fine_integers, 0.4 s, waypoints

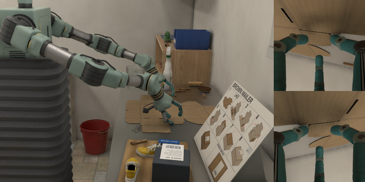R 721 -87 910, 52 29 -81, 28 83 48, 50, tips 0 -32 146, 29 17 146, -28 17 147. L 721 220 910, 52 -30 -80, -28 83 -49, 49, tips 0 32 147, 28 -16 146, -28 -17 147. Base. Camera 532 -1518 1487, 1 95 -30, 100 0 2
72070,-8744,90981,5623,25498,5649,4979,0,-3247,14634,2872,1653,14645,-2846,1686,14662,72141,21981,90988,-5569,25450,-5795,4868,0,3184,14654,2819,-1622,14613,-2819,-1650,14652,0,0,0

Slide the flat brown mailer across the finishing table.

68586,-9723,90867,4805,25902,6267,5074,0,-3356,14671,2922,1712,14654,-2821,1681,14659,68802,20470,90716,-5432,25813,-5738,5032,0,3403,14632,2845,-1645,14622,-2845,-1647,14641,-7,16,4
